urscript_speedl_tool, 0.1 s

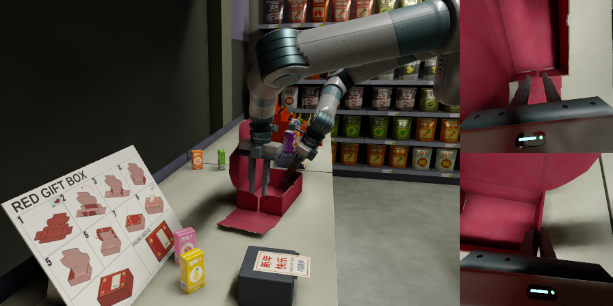R 211 453 1256, -43 88 20, 44 1 90, 15. L 88 420 1055, -3 100 2, 90 3 -44, 32. Base. Camera 499, 0 27 96, 100 1 0

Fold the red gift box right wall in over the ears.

speedl(in_tool([0.007, 0.003, 0.000, -0.02, -0.05, -0.03]), a=5) # right
rq_move(255) # right
speedl(in_tool([0.000, 0.000, 0.000, 0.00, 0.00, 0.00]), a=5) # left
rq_move(183) # left
set_base([0.000, 0.000, 0.00])
